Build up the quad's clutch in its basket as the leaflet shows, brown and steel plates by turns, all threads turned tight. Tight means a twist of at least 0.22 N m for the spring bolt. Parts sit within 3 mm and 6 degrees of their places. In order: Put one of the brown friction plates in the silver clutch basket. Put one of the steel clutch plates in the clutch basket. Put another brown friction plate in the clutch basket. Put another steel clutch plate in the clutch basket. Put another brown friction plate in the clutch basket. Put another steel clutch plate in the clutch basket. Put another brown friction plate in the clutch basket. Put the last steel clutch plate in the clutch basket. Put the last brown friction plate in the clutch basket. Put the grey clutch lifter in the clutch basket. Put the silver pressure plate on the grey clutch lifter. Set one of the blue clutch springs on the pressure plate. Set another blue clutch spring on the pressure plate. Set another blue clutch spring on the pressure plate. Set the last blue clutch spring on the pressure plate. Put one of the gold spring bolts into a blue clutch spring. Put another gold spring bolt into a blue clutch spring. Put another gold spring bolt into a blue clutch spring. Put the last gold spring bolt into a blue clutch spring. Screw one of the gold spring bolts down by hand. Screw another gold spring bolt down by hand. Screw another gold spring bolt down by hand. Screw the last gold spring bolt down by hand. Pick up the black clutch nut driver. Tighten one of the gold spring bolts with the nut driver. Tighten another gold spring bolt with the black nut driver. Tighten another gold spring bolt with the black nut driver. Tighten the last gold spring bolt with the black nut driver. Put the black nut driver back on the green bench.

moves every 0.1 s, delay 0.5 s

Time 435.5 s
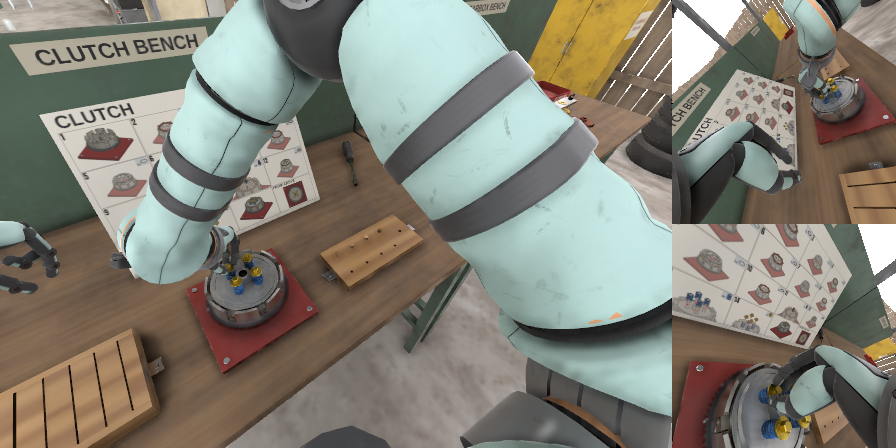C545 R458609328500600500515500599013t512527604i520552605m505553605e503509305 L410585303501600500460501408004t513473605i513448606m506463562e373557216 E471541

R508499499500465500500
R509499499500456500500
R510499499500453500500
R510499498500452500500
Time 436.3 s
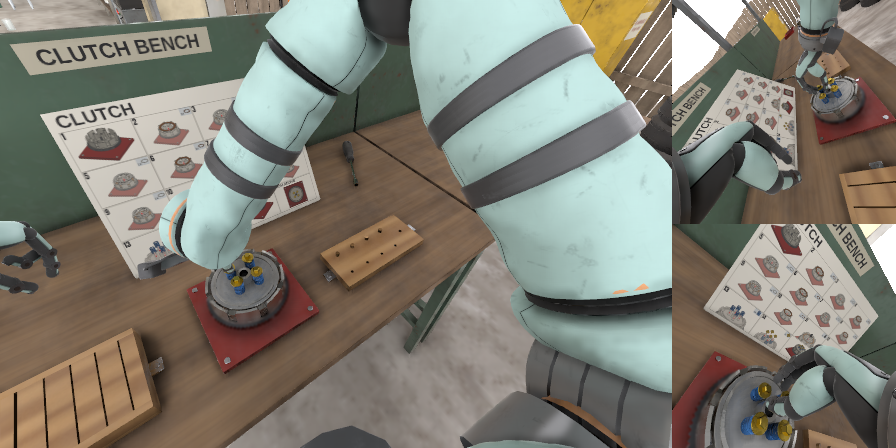C545 R460605328500600500465500594017t513524605i520554605m505554605e518505313 L411585303501600500460501408004t513473605i513448606m506463562e374557217 E471541

R508498498500451501500e485489489
R507498499500452500500e483498494
R508498499500452500500e490510504
R510499499499452499500e498522514
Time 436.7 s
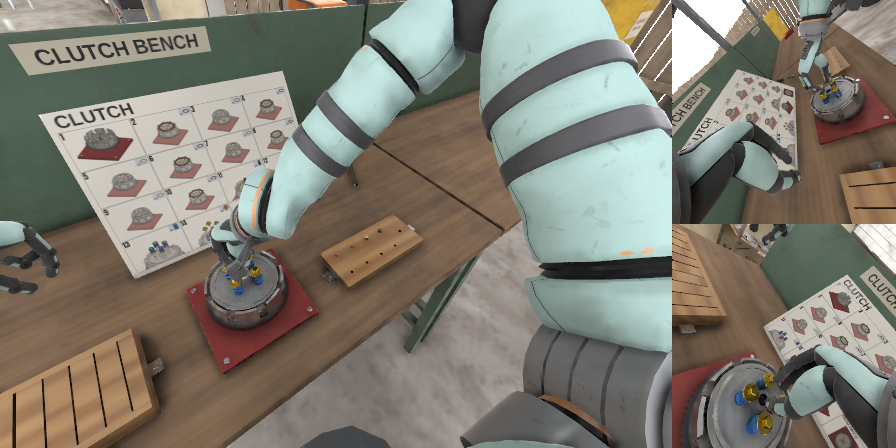C546 R464605327500600500411500546017t513524605i520554605m505554605e537509323 L410585303501600500460501408004t513473605i513448606m506463562e373557216 E471541

R509499500500452499500e501529518
R507499501500452500500e496533517
R504499501500452500500e483529510
R501499500501454499500e471522502
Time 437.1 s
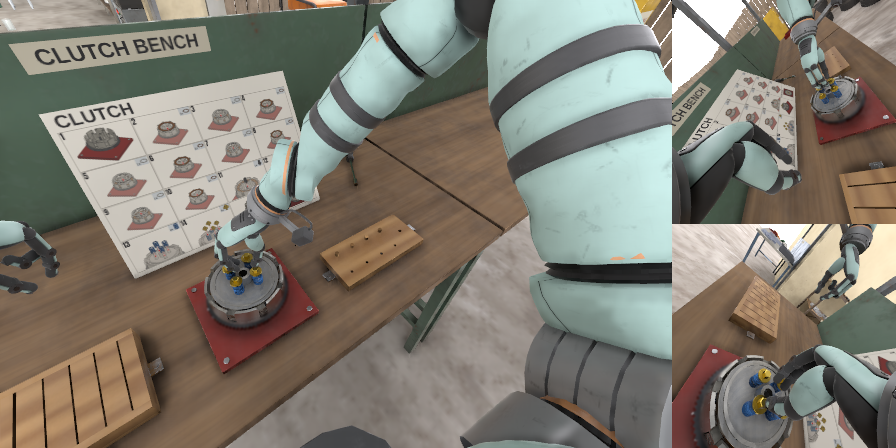C546 R467604326499600501404499473017t513524605i520554605m505554605e535505321 L410584303501600500460501408004t513473605i513448606m506463562e373557216 E471541

R499499498500462499500
R500499498500471500500
R501502499500484500500
R501505499
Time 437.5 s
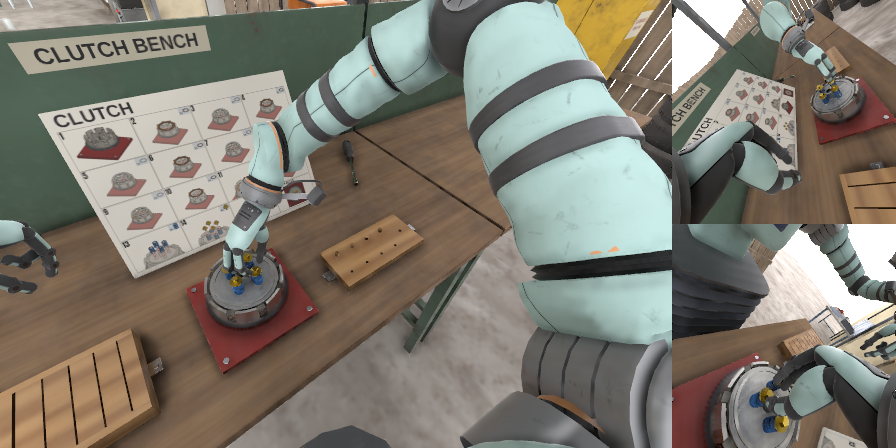C546 R470604326499600500448499415017t513524605i520554605m505554605e534516327 L410584303501600500460501408004t513473605i513448606m506463562e373557216 E471541

R502506499
R502506500
hold
hold
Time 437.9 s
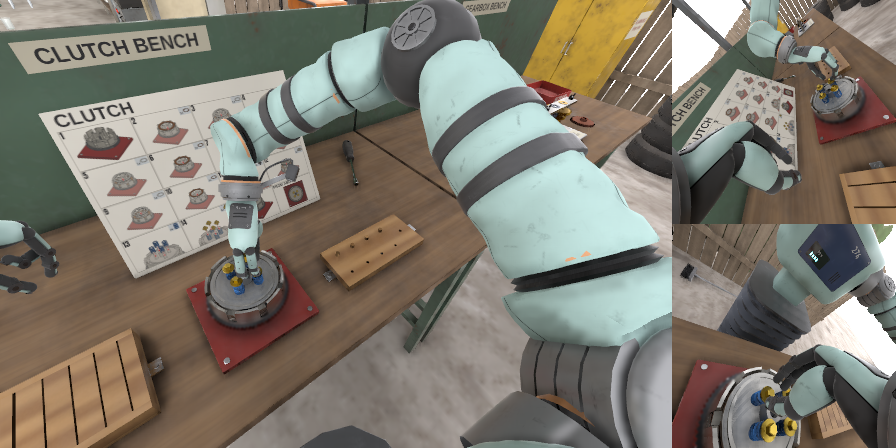C546 R471604326500600500504500400017t513524605i520554605m505554605e525522327 L411584303501600500460501408004t513473605i513448606m506463562e374557216 E471541

hold
hold
Rt500503500i500497500m500498500
Rt500506500i500495500m500495500
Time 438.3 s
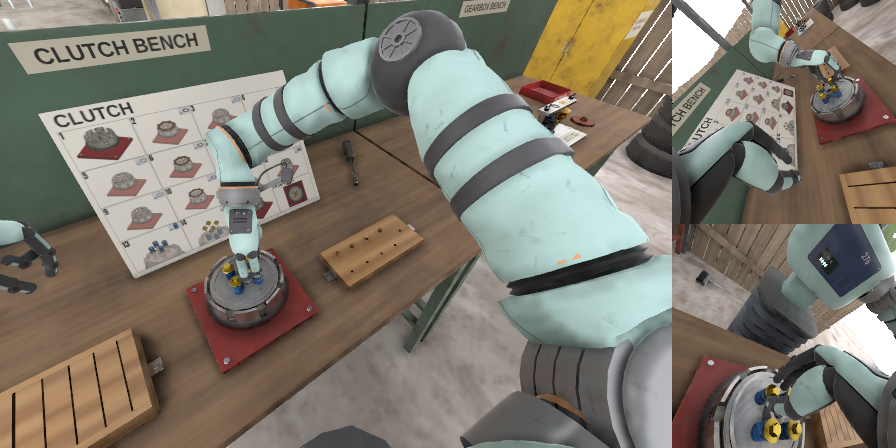C546 R471607326500600500508500400017t513524605i520554605m505554605e523525327 L411584303501600500460501408004t513473605i513448606m506463562e373557216 E471541

R501499499i500495500
Rt500501500i500499500m500495500
Rt500505498i500498499m500499499
Rt501509497i499496498m500497498
R501499500500502500500i499496499m500498498
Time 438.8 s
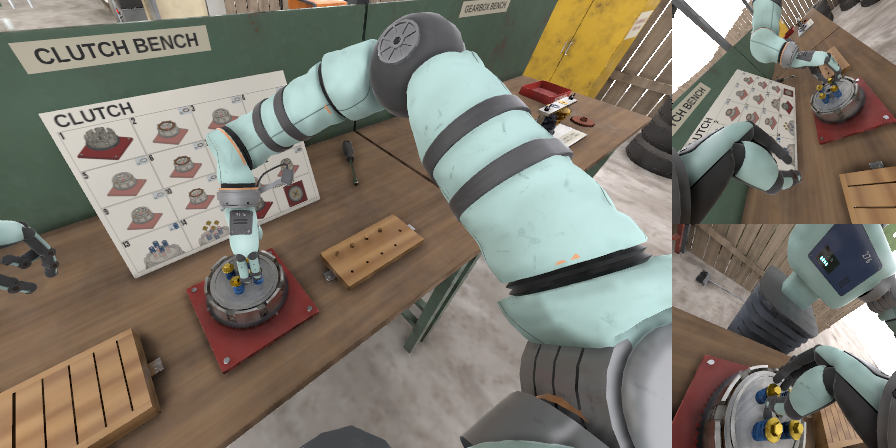C546 R471608326500600500508500400015t513525605i520553605m505553605e523525327 L411584303501600500460501408004t513473605i513448606m506463562e373557216 E471541

R502499499500512500500m500497498
R502499499500526500500t501507498i500497499m500496498
R502500499500539500500t501508497i500497499e526491505
R502500499500549500500t501510497m500495498
R502500499500554500500
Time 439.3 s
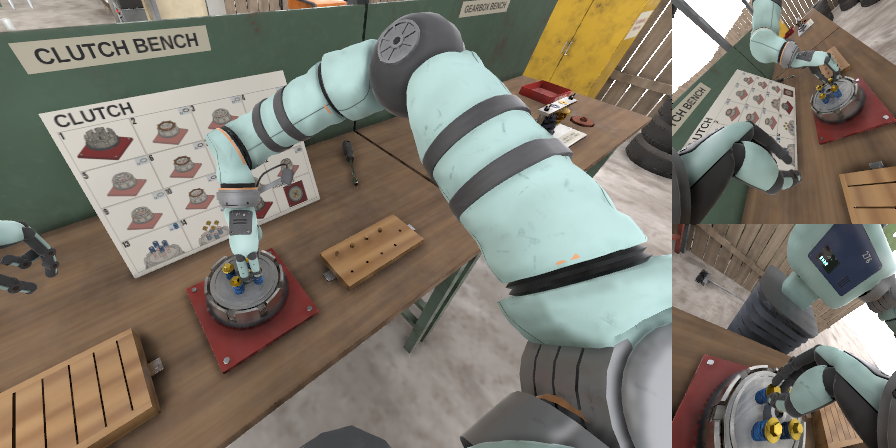C546 R471608326500600500508500400008t513530604i520549605m505551605e523525327 L411584303501600500460501408004t513473605i513448606m506463562e373557216 E471541

R502500499500555500500t503512496i499496499
R501500499500555500500
R501500498500555500500t504514495i499495498m499493497
R501500498500555500500
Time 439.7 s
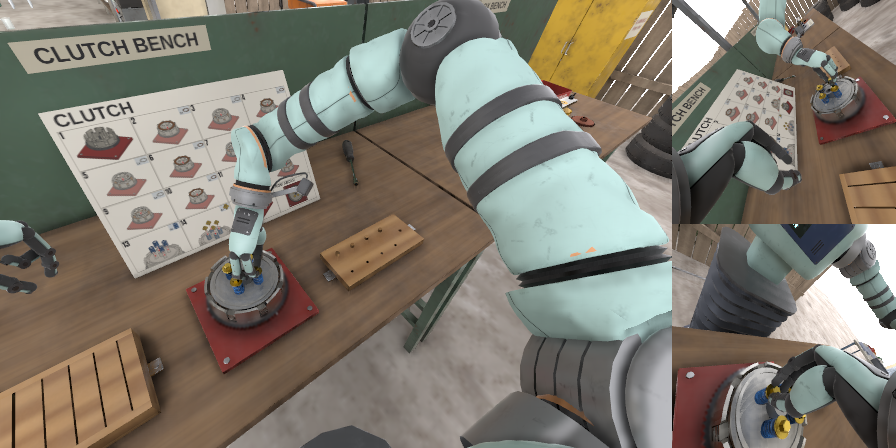C546 R471607326500600500463500407007t512530604i520548604m505550605e530522329 L411584303501600500460501408004t513473605i513448606m506463562e373557216 E471541

R501500498500554500500t505516494i499495498
R500500498500554500500t505517494i498494498m500493497
R500499498500555500500t504518494i498493498m500492497e474494490
R500499498500555500500e478505498
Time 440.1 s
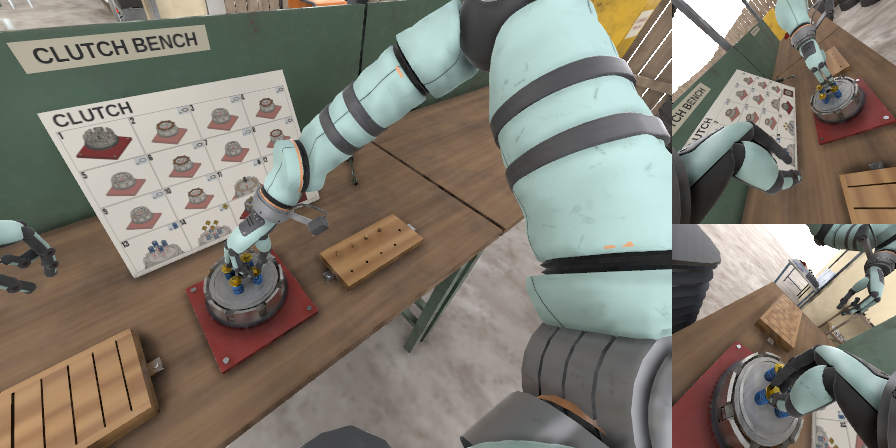C546 R470607326500600500406500466006t511530604i520548605m506550605e541513327 L410584303501600500460501408004t513473605i513448606m506463562e373557216 E471541

R500500498500554500500e477514503
R500500498499554499500e470514498
R499500498499553499500t504513495i499495498m500494497
R499500497500544500500t501504499i500498499m500498499
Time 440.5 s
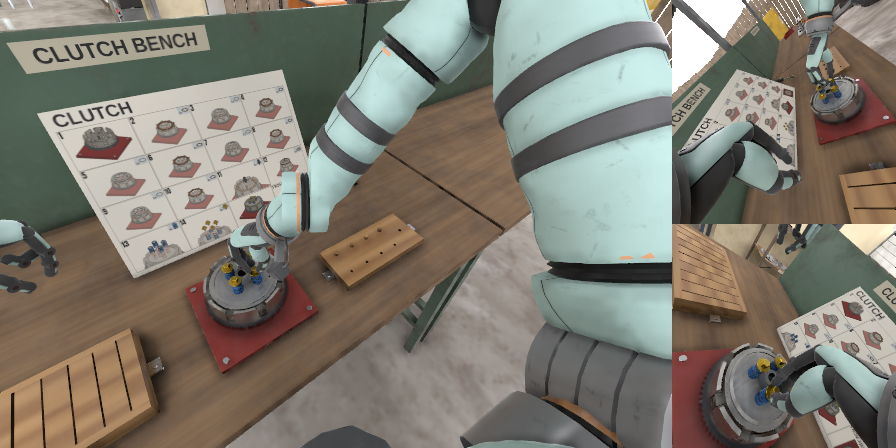C546 R470607326499600500412499547006t511530604i520547604m505549605e536504320 L410584303501600500460501408004t513473605i513448606m506463562e373557216 E471541

R499500497500530500500t500499500i500501500m500501500
R499500498500505500500t501498500i500501500m500501500
R500500499500481500500t501497500i500502500m500501499
R501500500499462500500t502497500i500503500m500501499
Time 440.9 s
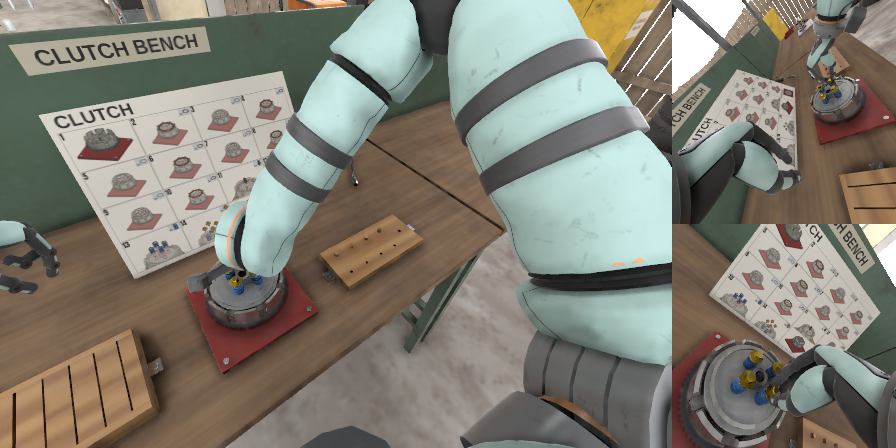C546 R471608327500600500475500597005t509531604i520547605m505549605e525508320 L410585303501600500460500408004t513473605i513448606m506463562e373557216 E471541

R502500500499450500500t501496500i500504500m500503499
R502499499500446501500t501496500m500503500
R502499499500445501500m500501500
R501499500500445501500e540507511
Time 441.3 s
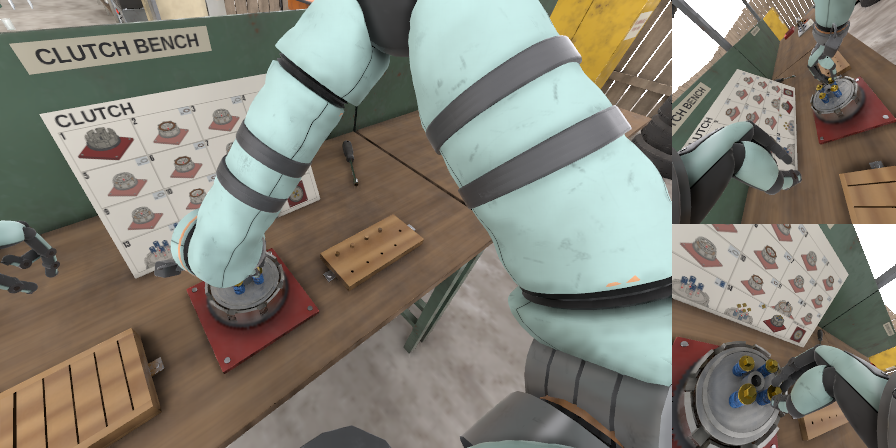C545 R471608326500600500502500600009t508529604i520548605m505552606e516507314 L411585303501600500460501408004t513473605i513448606m506463562e374557217 E471541

R501499499500445501500t500501500m500501501
R500499499500445500500t500501500
R499498500499445501500
R499497500499445501500e469492490
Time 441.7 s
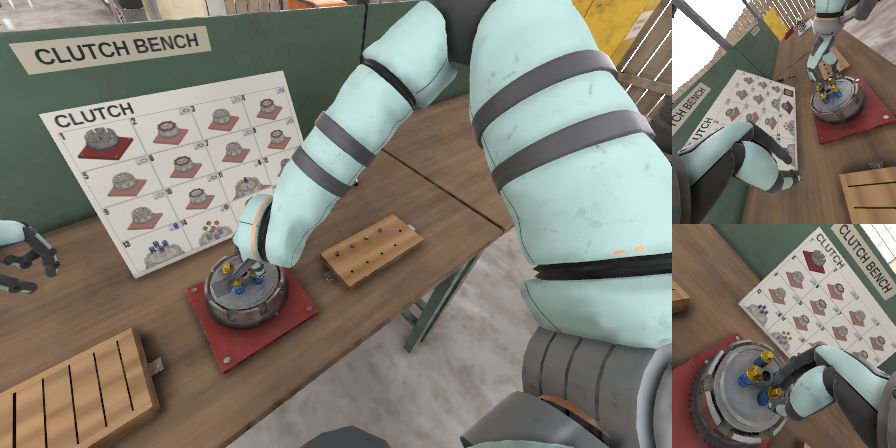C546 R471608326501600500434501575016t510525604i520552605m505554605e534511324 L410584303501600500460501408004t513473605i513448606m506463562e373557216 E471541

R500497499500445500500t503500500i500499500m500497500e477509501
R502499499500445499500i500497500m500495500e487524511
R503500500500445499500m500495500e491534516
R503500501500446500500t501500500i500496500m500495500e486536514
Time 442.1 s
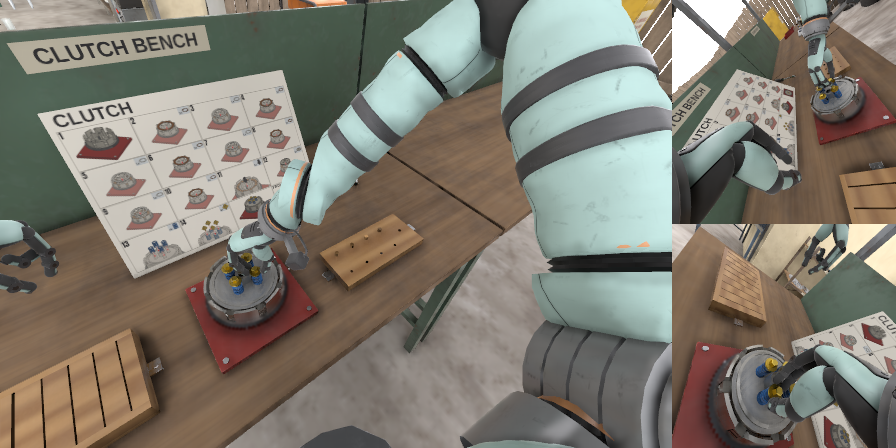C546 R470608326500600501400500501016t510525604i520553605m505554605e543510325 L410584303501600500460501408004t513473605i513448606m506463562e373557216 E471541

R502499501500448500500i500496500m500495500
R501499499500457499500i500501500m500499499
R501500499500470499500t501508498i499498499m500495497
R502500500500495500500t501509498i499497499m500495497
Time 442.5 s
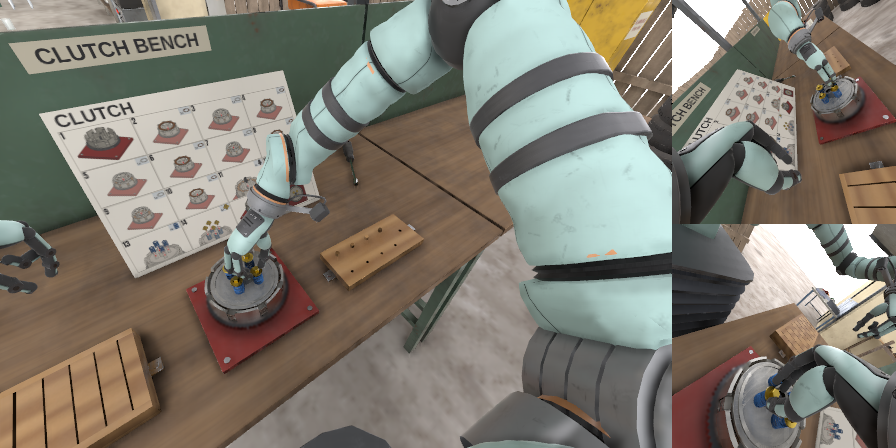C546 R470607326500600500433500425014t512524604i520551605m505551605e534512325 L411584303501600500460501408004t513473605i513448606m506463562e373557216 E471541

R502499500501520501500t501507498i500498499
R503499500501539501500i500498499
R502500500500550500500t501505499m500494498
R501499500500555500500t501506499i499497500m500494497e531483500
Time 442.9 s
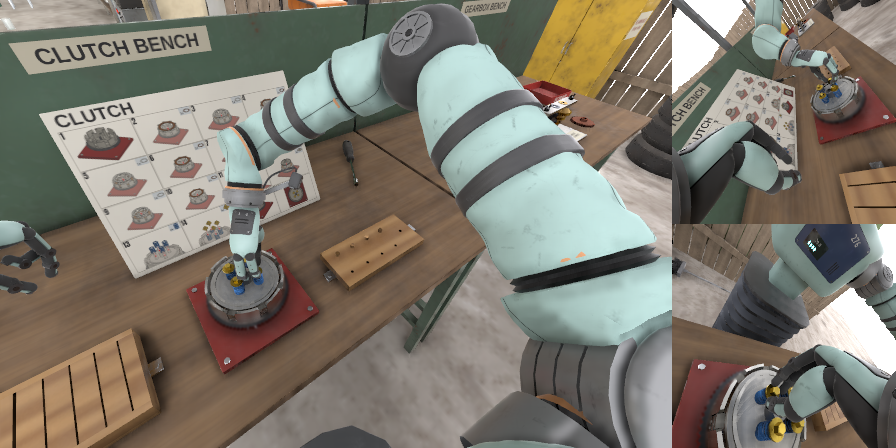C546 R471608326500600500498500400012t513524604i520549605m505549606e526523328 L411585303501600500460501408004t513473605i513448606m506463562e374557216 E471541

R502499499500556500500
R502499499499556500500
R501500499499555501500t502507498m499493497
R501499499500555501500t502510497i500497499m499491496
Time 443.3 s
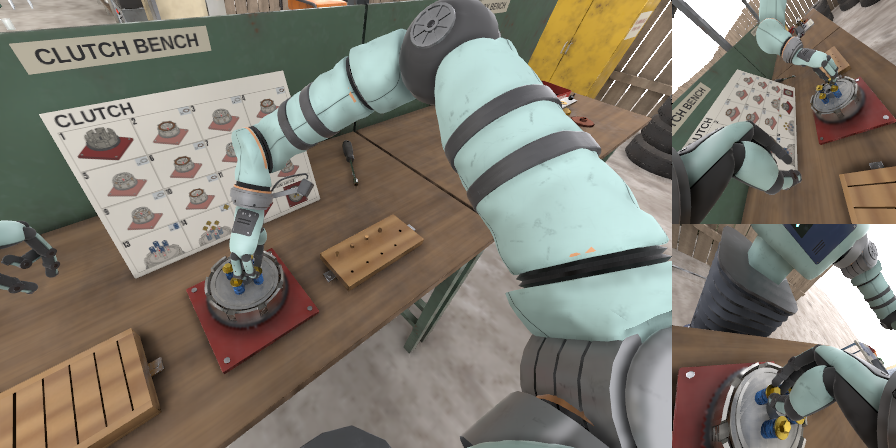C546 R471608326500600500463500407007t513529603i520548604m505549606e530522329 L411584303501600500460501408004t513473605i513448606m506463562e373557216 E471541

R502499499500556500500
R501500499499556500500t503512496i499496498e480488488
R501499499500556500500t504513496i499495498m500490495e480498494
R501499498500555500500t504515495e481508501
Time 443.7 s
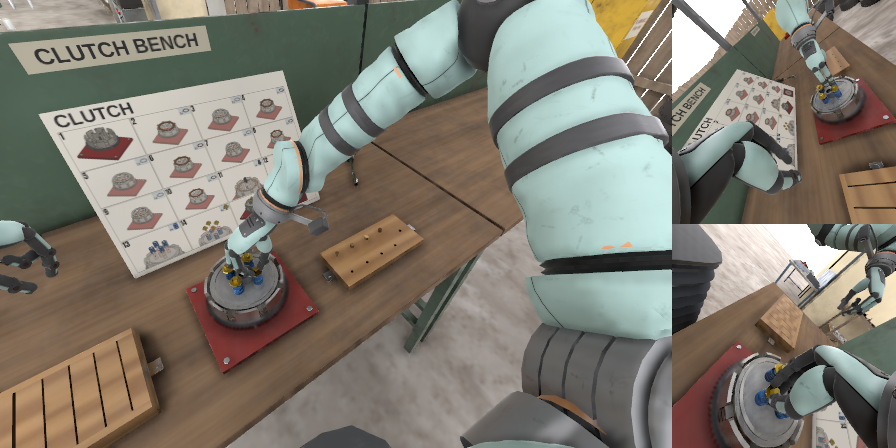C546 R470608326500600500406500465007t512528604i519547605m506549606e541513327 L410584303501600500460501408004t513473605i513448606m506463562e373557216 E471541

R501499498500555500500e479516505
R501500498499555499500t505517494i499495498m498489494e467511496
R501500497499553499500t504513496i499496499m498491496
R500499496500545499500t501504499i500498500m500497499
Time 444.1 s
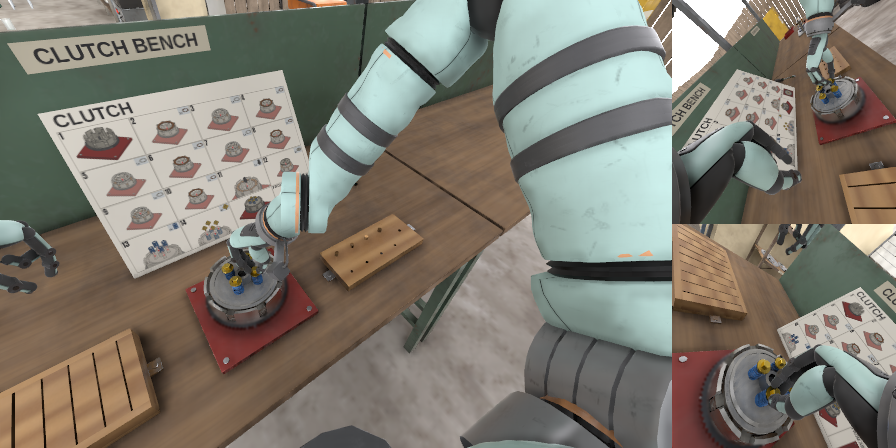C546 R470608326499600500411499546006t511528604i519546604m505548606e537505321 L410584303501600500460501408004t513473605i513448606m506463562e373557216 E471541

R500499497501534500500t500499500i500500499m501501500
R500500498501519500500t500497500i500501499m501501500
Rt500497500i500502499m501501499
Rt500497500i500502500m501502500
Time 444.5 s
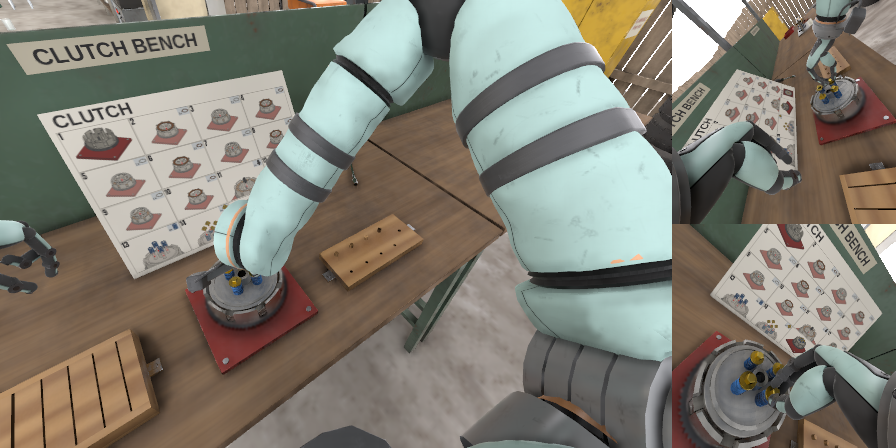C546 R470608326500600499474501597006t512529604i520546604m505548606e526509321 L410584303500600500460500408004t513473605i513448606m506463562e373557216 E471541

Ri500502500
R501499499500499500500t500499500
R502499499500489500500m501501500
R502499499500476500500t500501500
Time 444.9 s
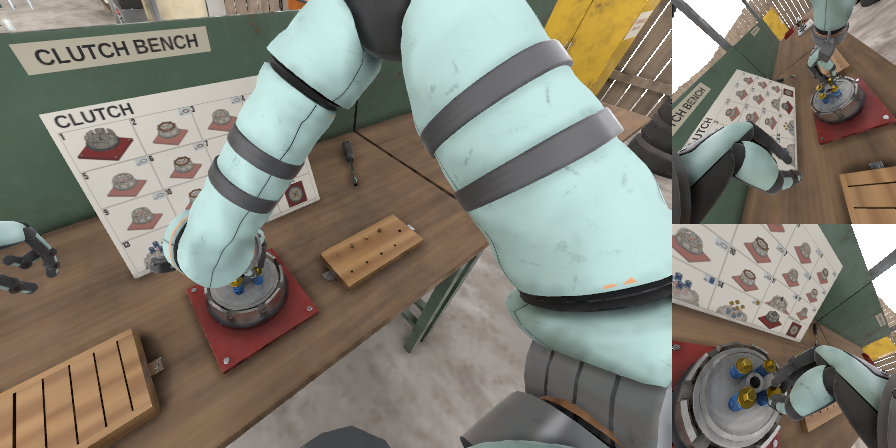C545 R470608326500600500515500599009t511527604i520548604m506551606e514508313 L410585303501600500460501408004t513473605i513448606m506463562e373557216 E471541

R502499500499462501500
R503500500499452501500
R503499500500447501500
R502499500500446500500m499500500
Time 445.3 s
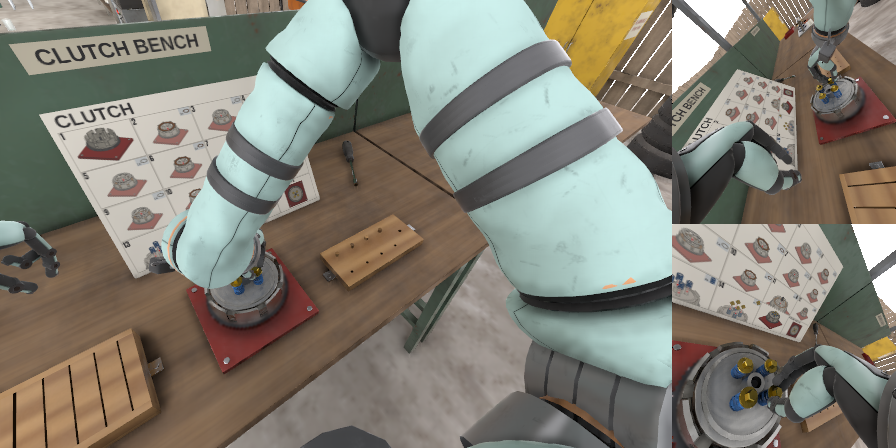C545 R470608326500600500512500599013t511525604i520550604m506553606e514508313 L410585303501600500460501408004t513473605i513448606m506463562e373557216 E471541

R502499499500446500500e541507511
R501499499500445501500
R500499499500445501500
R500499500500446501500m500499500
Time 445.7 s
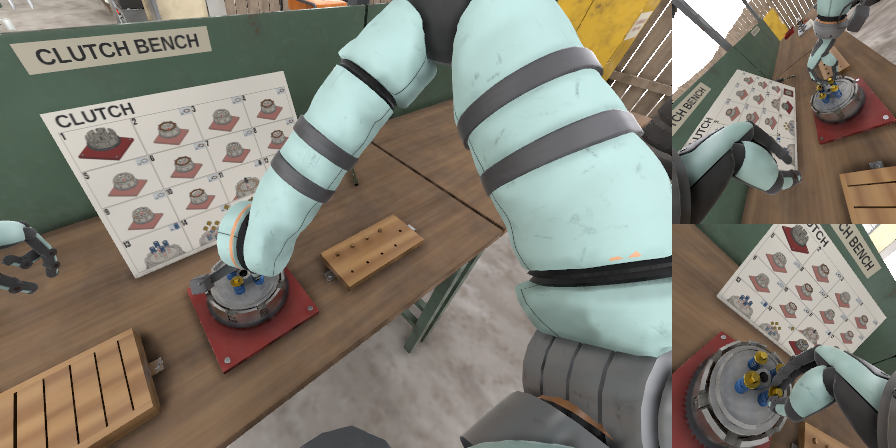C545 R471608326500600500452501588013t511526604i520550604m507553606e528510322 L411585303501600500460501408004t513473605i513448606m506463562e373557216 E471541

R500498500499446500500e464487486
R500497500499446500500t501498500i500501501m499496499e473506498
R502499500500446499500i500499501m499494499e485522510
R502500501500446499500t501499501i500498501m499494500e491533516
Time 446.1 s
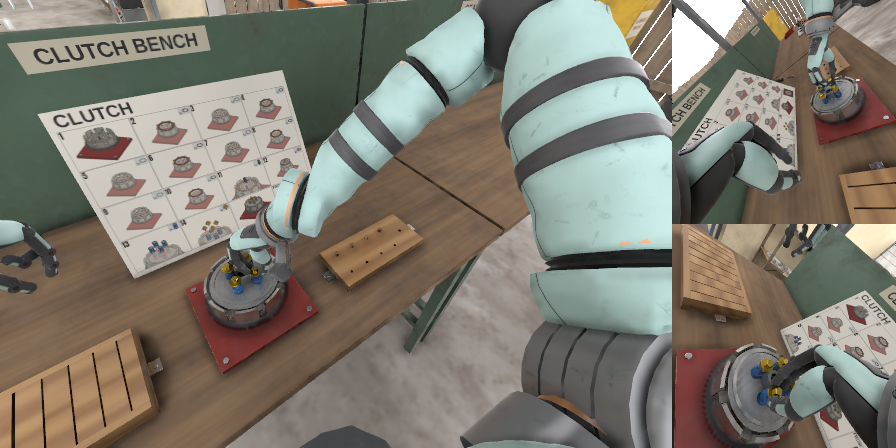C546 R470608326500600500403500523013t511526604i520550604m506553606e545513327 L410584303501600500460501408004t513473605i513448606m506463562e373557216 E471541

R503500501500446499500i500496501m500495500e486534513
R503499501501447500500i500496500
R502500500500456500500t501504499i499499499
R502500500500468499500t501510498i499495498m500493497
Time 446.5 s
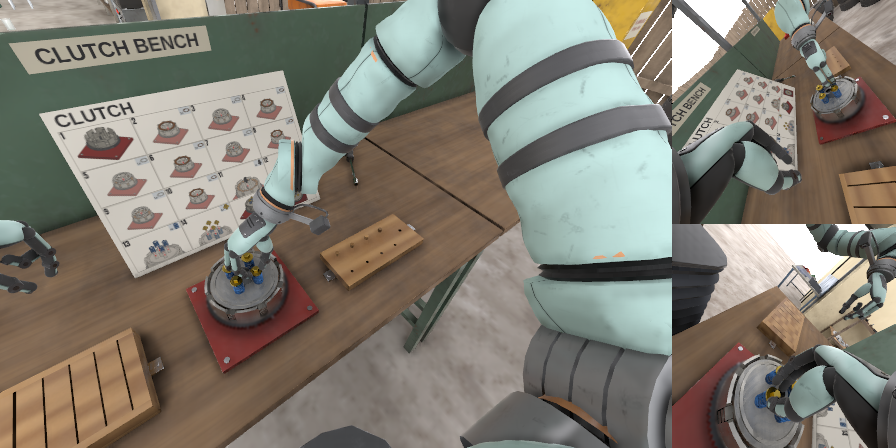C545 R470608326499600500418499443014t512524604i520551605m506551605e535509323 L410584303501600500460501408004t513473605i513448606m506463562e373557217 E471541

R502500500501492500500t501511497m500493497
R502500501501518500500
R503500501500537500500t501508498i499496499m499493497
R503500501500549500500t502509497i499495498m499491496e538494509
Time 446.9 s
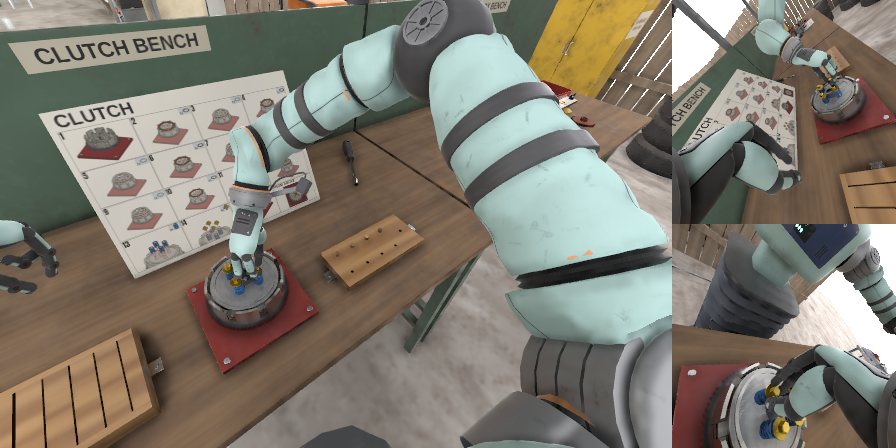C546 R471608326500600500484500401012t512524605i520548606m505548606e529521328 L411584303501600500460501408004t513473605i513448606m506463562e374557216 E471541

R503500500500555500500t502510497i499494498
R503500500500556500500t503512497m499490496
R503500499500556500500
R503500499500555500500t504514496i498493498m499489495
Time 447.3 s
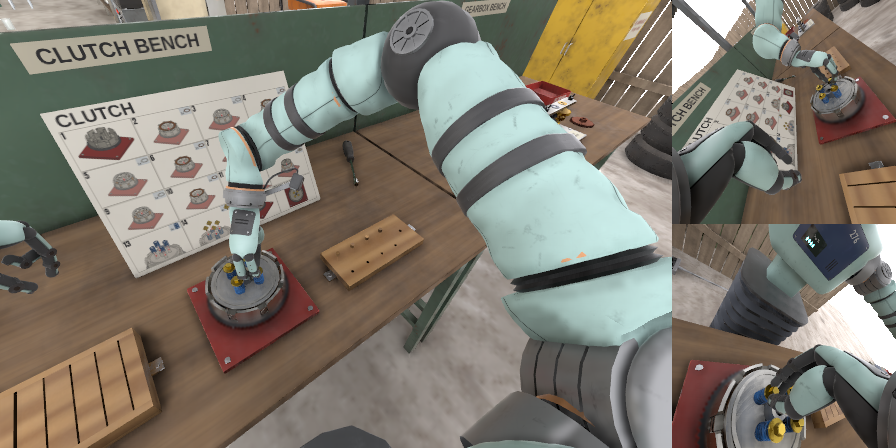C545 R471608326500600500483500401006t512528604i520547605m506548606e526523328 L411584303501600500460501408004t513473605i513448606m506463562e374557217 E471541

R503500498499555500500t504516494i498493497
R502500498499556500500t504518494i498491497m499489494
R503500497499556500500t505519493m499488493e475484484
R502500497500556500500e474492488
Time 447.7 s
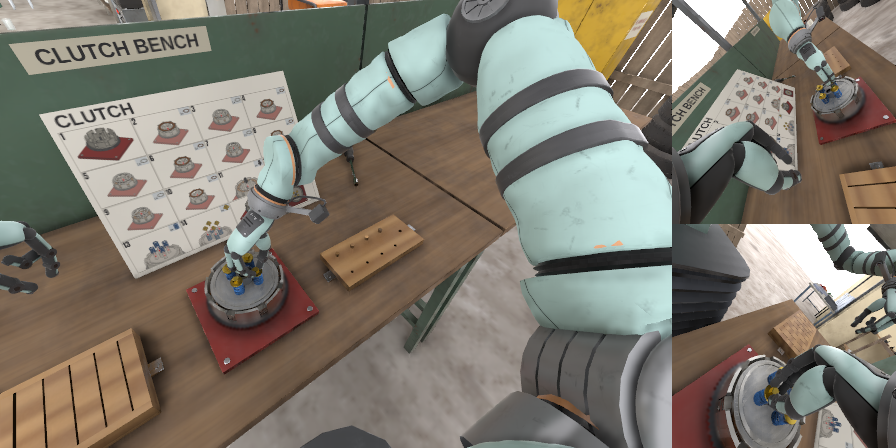C546 R470608326500600500417500445006t511528604i520546605m505547606e541517329 L410585303501600500460501408004t513473605i513448606m506463562e373557216 E471541

R501500497500556499500e476504496
R502500497500556499500t506518494m500489494e477513502
R501500496500555499500e474515502
R501500496499554499500t505514495i498494497m499491495e464509491
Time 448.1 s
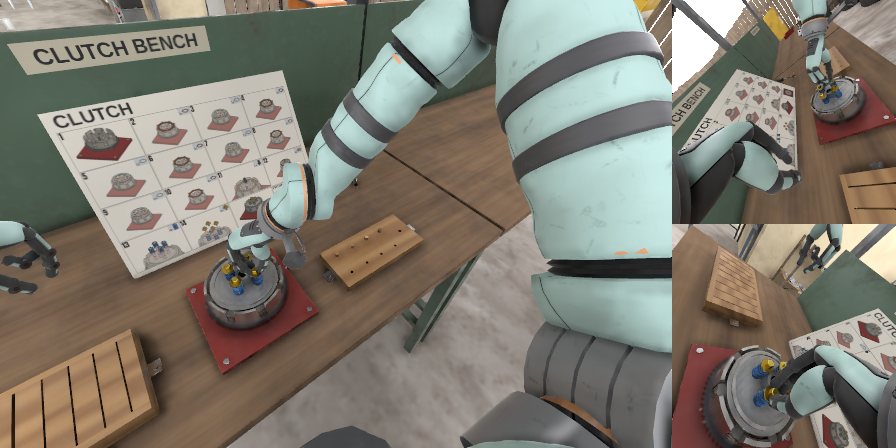C546 R470608326499600500403499524004t510529604i520545605m505545606e539506322 L410585303501600500460500408004t513473605i513448606m506463562e373557216 E471541

R500500495499545499500t503505499i499498499m498496498e463502483
R499500495500533499500t501499500i500501500m498500500
R499500496500509500500t501498500i500501500m499500500
R500500497500483500500t502497501i500502500m500501500
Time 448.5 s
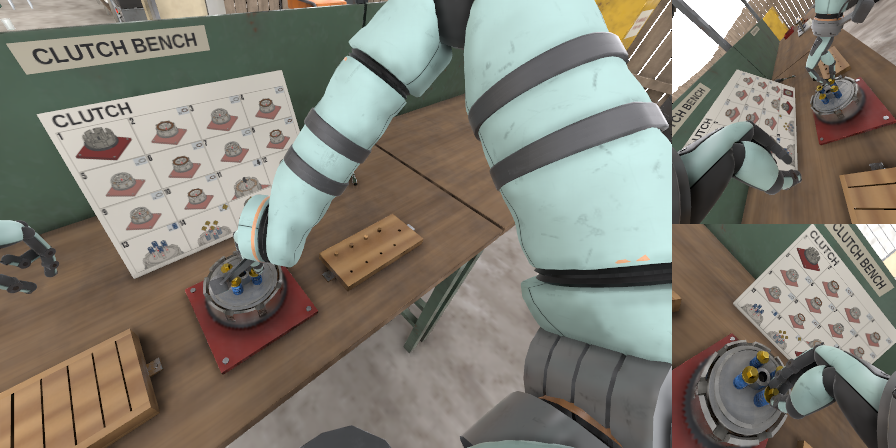C546 R470608327499600500454499589003t508529604i521544605m506546607e529507320 L410584303500600500460500408004t513473605i513448606m506463562e373557216 E471541

R501501498500464500500t501497500i500502500m500500499
R502501499500452500500t501495500i501507500m500503499
R502501499499447500500t502496500i500507500m501506498
R502500499499446500500t503499500i499506500e550514520
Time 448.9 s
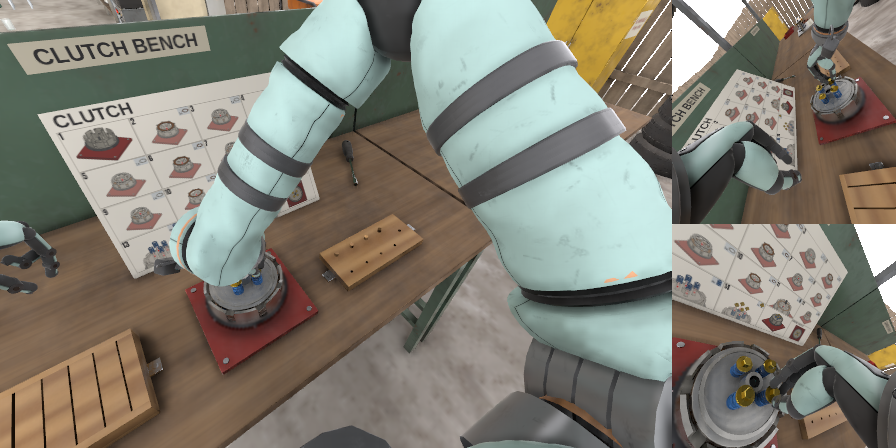C546 R471608326500600500509500600005t507529604i521545605m505549607e516508315 L410584303501600500460501408004t513473605i513448606m506463562e373557216 E471541

R503499499500445500500t503500501
R503499499500445501500t503501500m501506501e523497501
R501500500500446501500m501502501
R500498500500446500500m500499500
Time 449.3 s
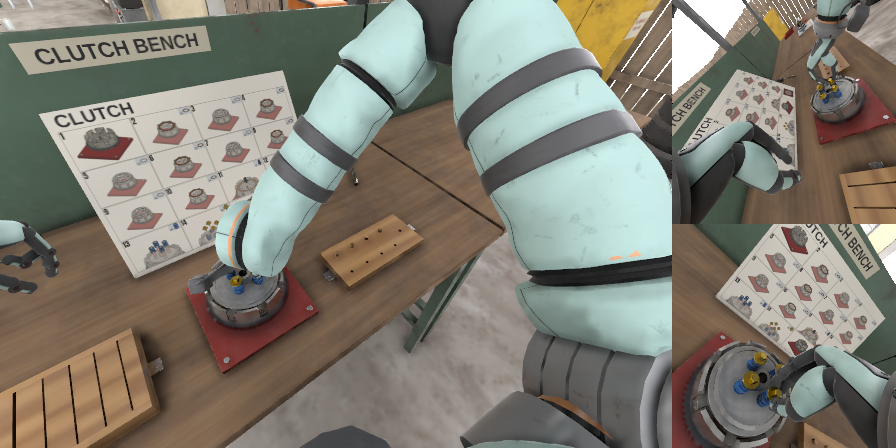C546 R470608326500600500452500588013t508525604i521549605m504551606e528511322 L410584303501600500460501408004t513473605i513448606m506463562e373557216 E471541

R500497500500445500500t501501500m500498500
R501497499500445500500t500500501i500499500e473505497
R502499499500446500500t499500500i500496500m500496500e489523511
R504500501500446499500m500496500e493532516
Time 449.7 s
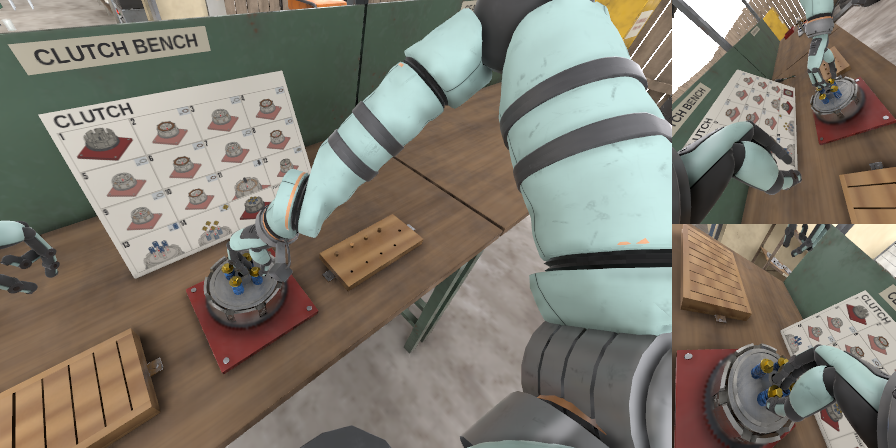C546 R470608326500600500403500523018t512524604i520554605m506556605e544513327 L410584303501600500460501408004t513473605i513448606m506463562e373557216 E471541

R505501501500446499500i500496500m500497500e486535514
R503500501500448499500i500496500m500497501e477529506
R501499499501456499500i499500500m500500501
R501499498501468499500t501505499i499498499m500498499
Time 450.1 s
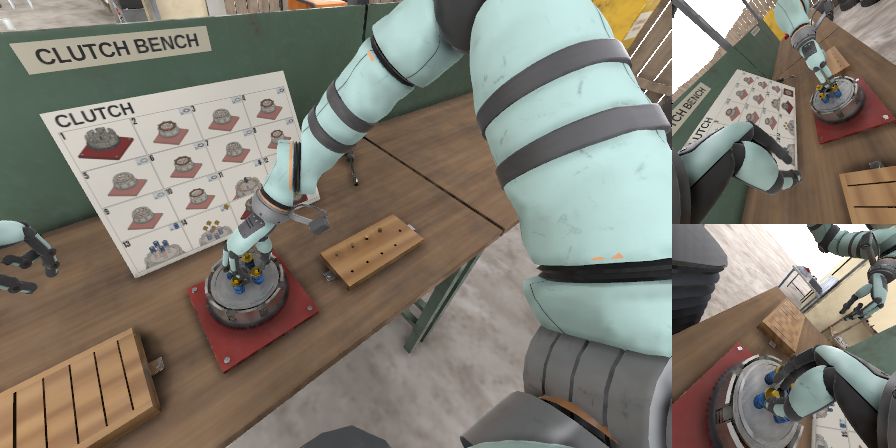C545 R470608326499600500418499443018t513523605i520553605m506554605e534508323 L411584303501600500460501408004t513473605i513448606m506463562e374557217 E471541

R501500499500492500500t501507499i499498499m500498499e497509502
R502500500500518500500t501508498i500497499m500497498
R503499501500537500500t501506499
R502499500500549500500t501506498i500496499m500497498
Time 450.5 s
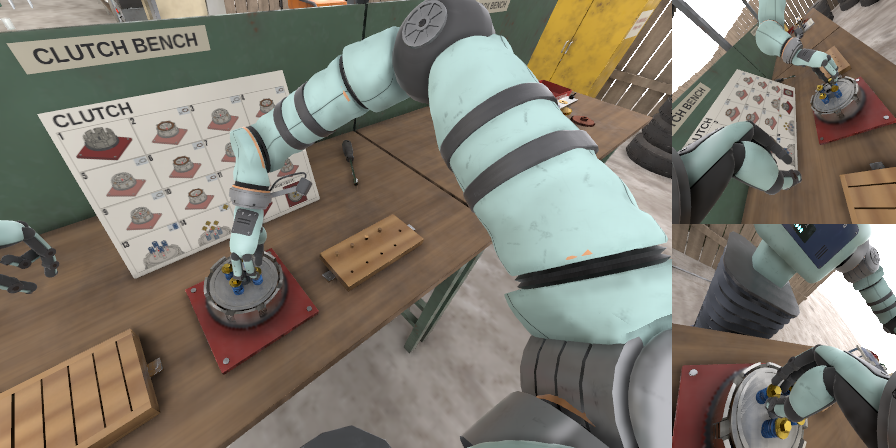C546 R471608326500600500484500401014t512524604i520550606m505551606e528521327 L410584303501600500460501408004t513473605i513448606m506463562e373557216 E471541

R502500499500555500500t502507498i499496499m500496498
R502500499500556500500t502508498m500495498
R502500499500556500500t502509497i499496499
R502500499499556500500t503511497i499495499m499494498
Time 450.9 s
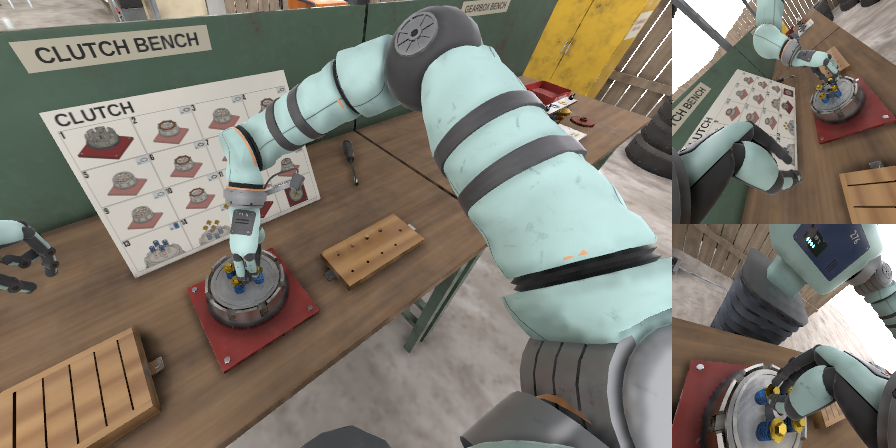C546 R471608326500600500483500401008t512528603i520548605m505550605e527524328 L411584303501600500460501408004t513473605i513448606m506463562e374557216 E471541

R502499499499555500500t503512496i499495498
R502500498500555500500t503514496i499494498m499493497
R502500498500556500500t504515495m500493497
R502499498500556500500e475492489
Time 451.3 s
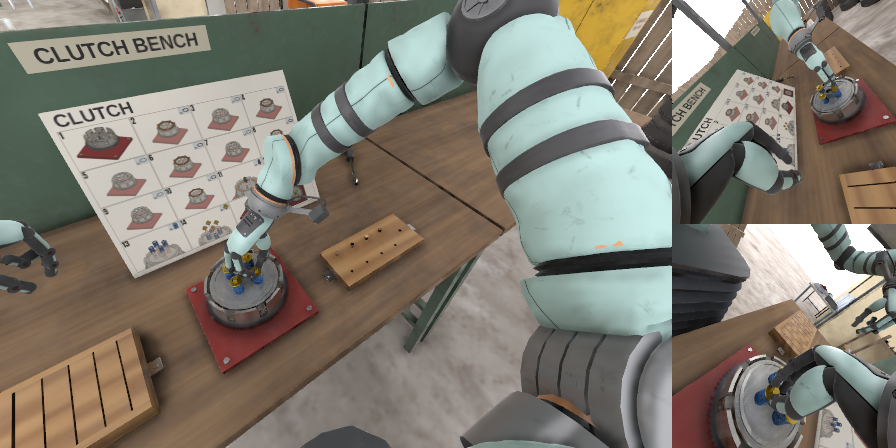C546 R470608326500600501417500445007t511528604i520547604m506549604e540517329 L410584303501600500460501408004t513473605i513448606m506463562e373557216 E471541

R501500498500556500500t505517494i498493497m500492496e477504497
R501500498500555499500e477513502
R501500498499555499500e474517502
R501500497499554499500t505513496i499494498m500493497e465509491
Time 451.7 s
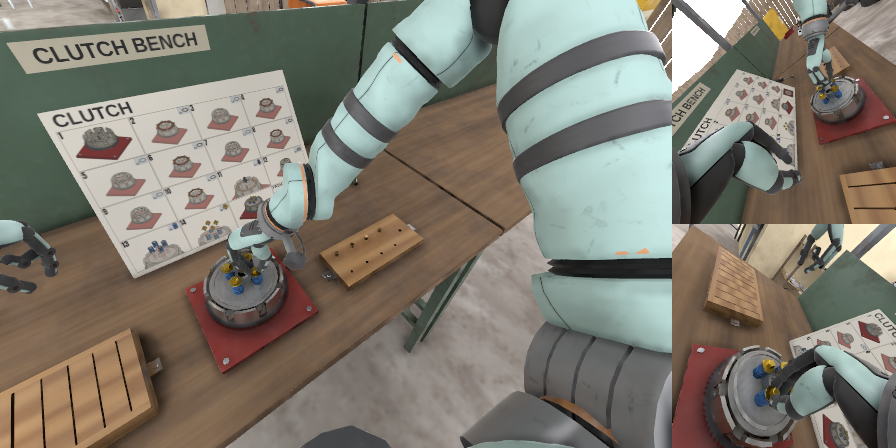C546 R470608326499600500403499524006t510529604i520546604m505548605e539506322 L410584303501600500460500408004t513473605i513448606m506463562e373557216 E471541

R501500497500546499500t502505499i500498499m500497499
R500500497500535499500t500499500i501500500m499500500
R500500497500520500500t500498500i500501500m500501500
Rt501497500i500502500m500501499
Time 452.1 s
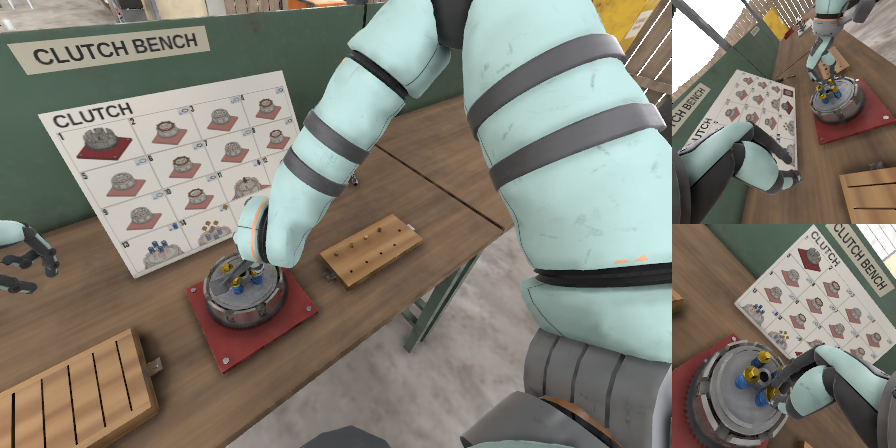C546 R470608327499600500453499588005t509529603i520546605m505549605e529507320 L410584303500600500460500408004t513473605i513448606m506463562e373557216 E471541

R502499499500502500500t501497500i500503500m500501499
R503499499i500503500
R502499499500499500500t500499500
R502499499500489500500i499502500
